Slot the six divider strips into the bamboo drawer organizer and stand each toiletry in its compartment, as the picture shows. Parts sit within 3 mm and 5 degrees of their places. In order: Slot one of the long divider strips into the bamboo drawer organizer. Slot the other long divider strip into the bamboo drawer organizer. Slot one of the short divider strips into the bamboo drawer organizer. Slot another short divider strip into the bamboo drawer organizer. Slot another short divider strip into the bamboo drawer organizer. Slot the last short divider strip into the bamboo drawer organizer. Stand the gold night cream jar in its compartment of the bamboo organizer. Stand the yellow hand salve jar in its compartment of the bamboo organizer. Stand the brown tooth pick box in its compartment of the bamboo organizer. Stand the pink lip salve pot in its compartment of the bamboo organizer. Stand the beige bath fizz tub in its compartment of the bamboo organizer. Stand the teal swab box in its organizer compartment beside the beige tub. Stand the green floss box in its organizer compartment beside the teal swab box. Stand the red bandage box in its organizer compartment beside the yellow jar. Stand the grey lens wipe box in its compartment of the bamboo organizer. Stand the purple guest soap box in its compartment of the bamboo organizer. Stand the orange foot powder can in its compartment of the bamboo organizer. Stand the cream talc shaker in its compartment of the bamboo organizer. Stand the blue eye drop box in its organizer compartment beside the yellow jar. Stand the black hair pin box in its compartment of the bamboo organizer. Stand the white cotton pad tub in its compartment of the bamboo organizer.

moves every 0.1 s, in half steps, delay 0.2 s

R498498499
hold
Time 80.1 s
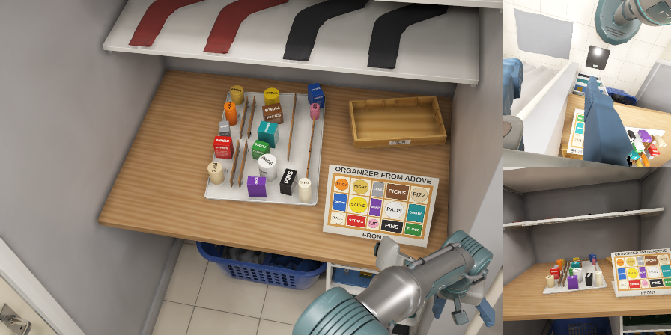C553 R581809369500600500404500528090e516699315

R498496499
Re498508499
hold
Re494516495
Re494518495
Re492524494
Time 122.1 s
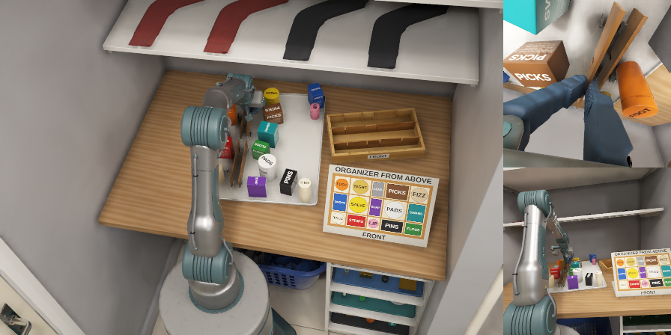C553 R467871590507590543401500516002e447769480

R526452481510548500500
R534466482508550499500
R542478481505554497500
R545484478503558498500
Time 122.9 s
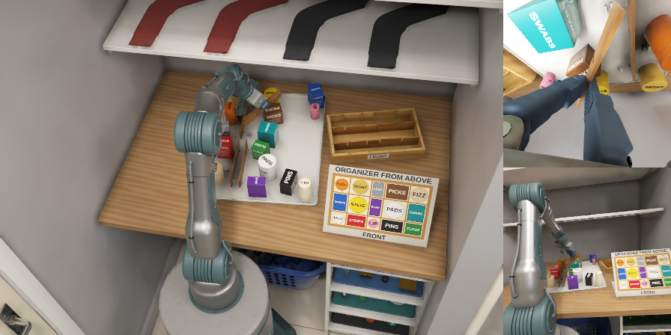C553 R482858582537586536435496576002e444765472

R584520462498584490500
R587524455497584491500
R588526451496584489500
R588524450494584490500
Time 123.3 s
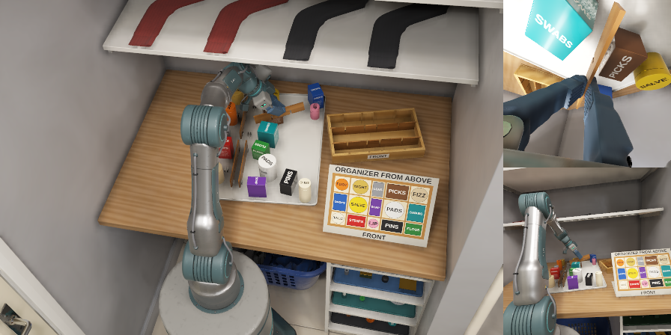C553 R498862576554584508487499599002e447770482

R585520451493584493500
R583514453493584496500
R579502455494582502500
R574494460500578507500
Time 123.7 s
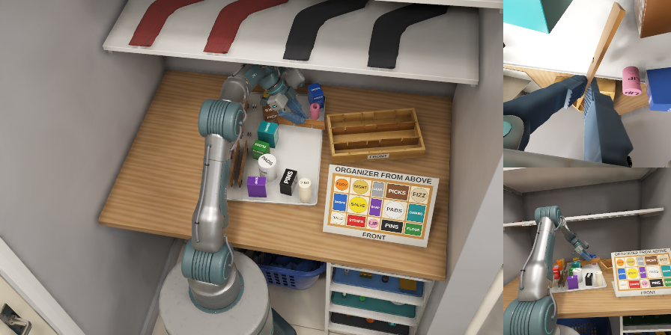C553 R516867566552581471546501589002e455781496

R574484465507576510500
R576482469516574510500
R578482474522570507500
R574486477528564504500
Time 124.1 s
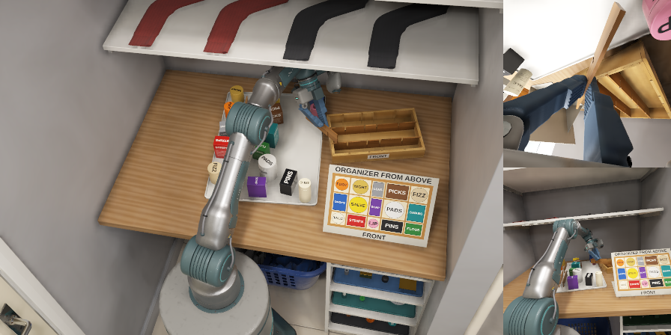C553 R532865558524584451587504549002e472796506

R562492484524552499500
R548498489519538497500
R525506496511520496500
R510510497504508496500
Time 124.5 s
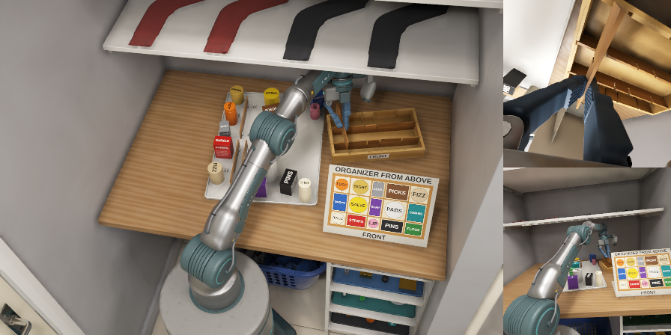C553 R547863554502592461600501509002e488806504

R500508498
hold
hold
hold
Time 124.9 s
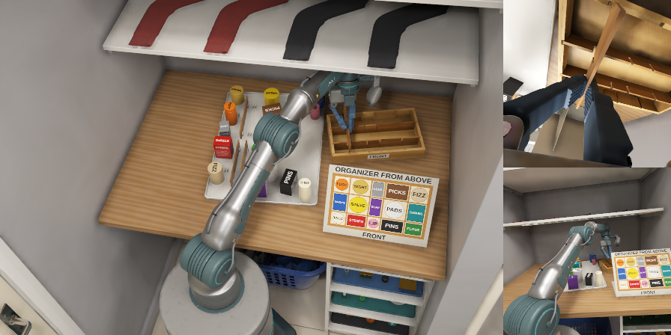C553 R550865554502593463600499503002e491807502

hold
hold
R494496498
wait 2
R496498498
hold
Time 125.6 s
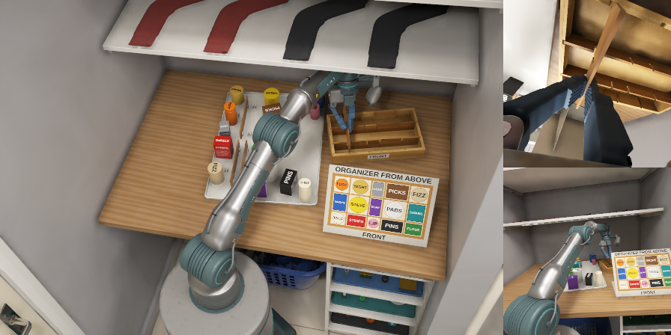C553 R550865554502593463600499503002e491806502

R496498498
R496502498500500498500
R496504498500500496500
R496506498
R498508498
R498508498
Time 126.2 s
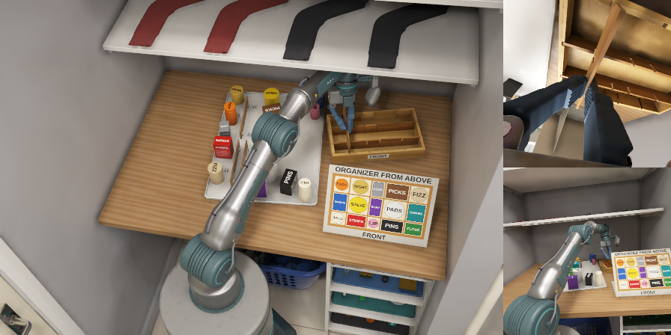C553 R549866554503593463600498503002e490805502

R498506496
R496502494500500498500
R496502494496500498500
R496506496494500500500
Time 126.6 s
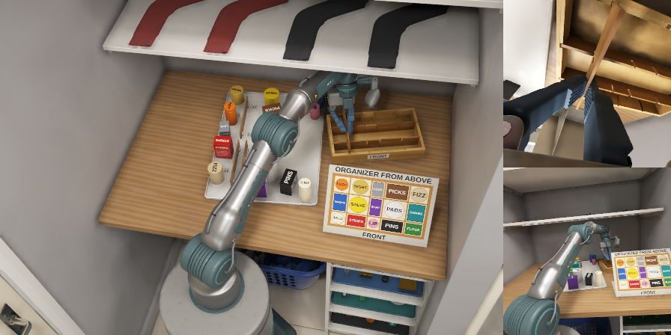C553 R550868554503593463600498503002e490805502

R498510498494500500500
R498510498496500500500
R496510500496500500500
R496508500
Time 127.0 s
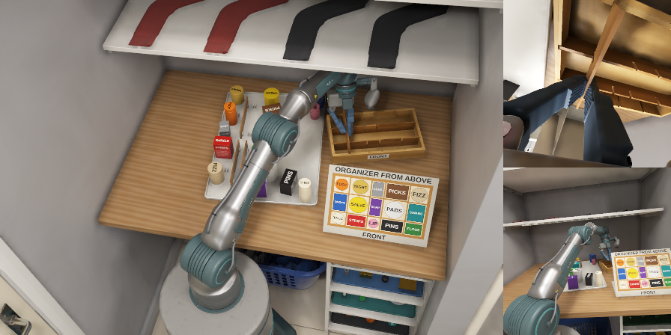C553 R549870553504592460600497503002e490806503

R498510500498500500500
R498510498
R498510498
R496508498
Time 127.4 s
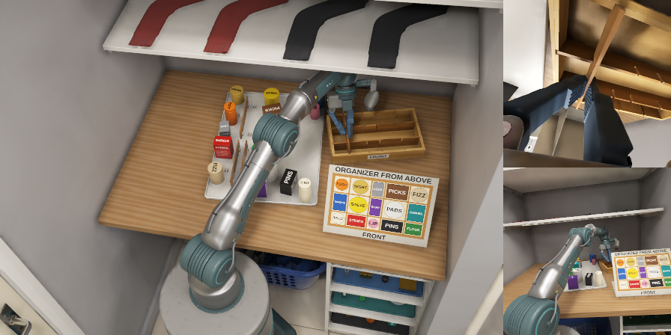C553 R549873554504591458600497503002e490809504

R496508498
R498508500
R498508500
R498510498
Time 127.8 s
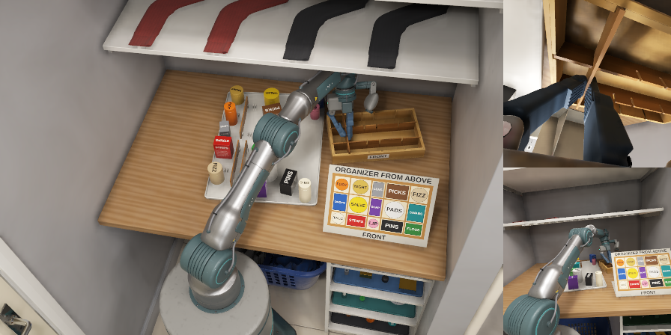C553 R549875554504591458600497504002e490809505

R496508498498500500500
R496506498
hold
hold
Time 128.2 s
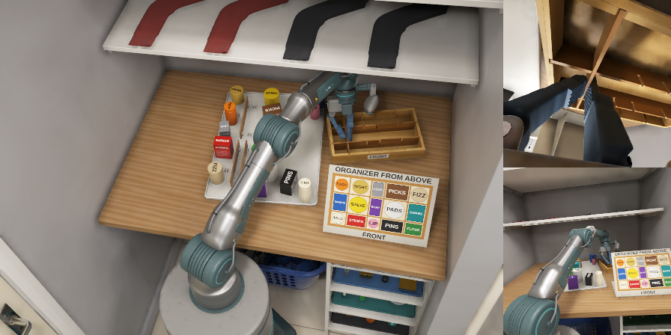C553 R549877554504591458600498503002e491810505

R498498498500500500500
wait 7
R498498498500500500510
R498498498500500500506
hold
hold
R496496498
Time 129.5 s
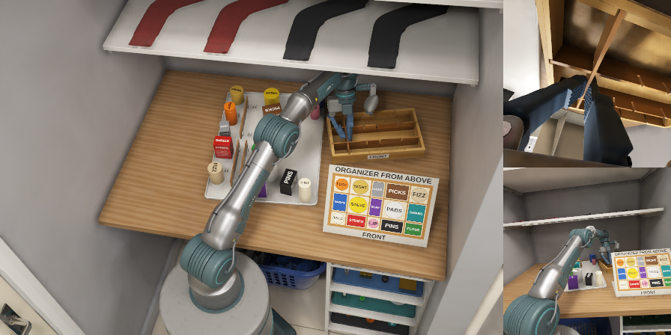C553 R549877554503591458600498503003e491810505

R498494498
R500492498
R500480498
R498466498
